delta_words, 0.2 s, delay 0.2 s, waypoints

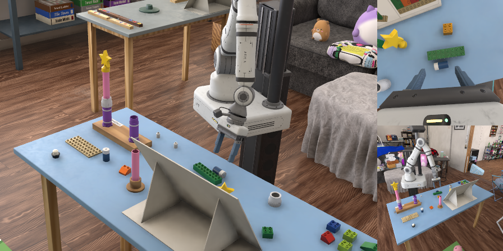R 171 950 1585, -26 93 -24, -56 6 83, 75. Camera 1035, 2 47 88, 100 -5 0

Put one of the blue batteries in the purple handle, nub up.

R right 2 down 21 near 1 tipaway 2 ccw 7 tipleft 2
